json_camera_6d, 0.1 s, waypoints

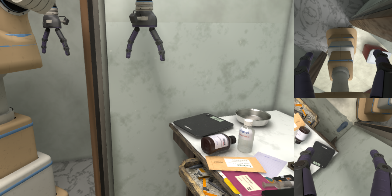R -9 -153 821, 0 95 31, -87 -15 47, 123, tips 0 -71 147, 0 69 149. L -400 -203 1000, 0 95 30, 87 15 -46, 126, tips 0 75 146, 0 -74 147. Camera 430, 0 -95 -30
{"right": {"position": [-0.009, -0.153, 0.821], "rotation": [-0.489, 0.267, -0.831, -0.872, -0.150, 0.465], "gripper": 0.123, "thumb": [0.000, -0.071, 0.147], "index": [0.000, 0.069, 0.149]}, "left": {"position": [-0.400, -0.203, 1.000], "rotation": [0.485, -0.264, 0.834, 0.875, 0.149, -0.461], "gripper": 0.126, "thumb": [0.000, 0.075, 0.146], "index": [0.000, -0.074, 0.147]}}

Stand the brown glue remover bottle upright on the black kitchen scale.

{"right": {"position": [0.021, -0.131, 0.817], "rotation": [-0.485, 0.264, -0.833, -0.874, -0.149, 0.462], "gripper": 0.120, "thumb": [0.000, -0.068, 0.146], "index": [0.000, 0.069, 0.147]}, "left": {"position": [-0.399, -0.203, 1.000], "rotation": [0.485, -0.265, 0.834, 0.875, 0.148, -0.461], "gripper": 0.126, "thumb": [0.000, 0.075, 0.146], "index": [0.000, -0.074, 0.147]}}
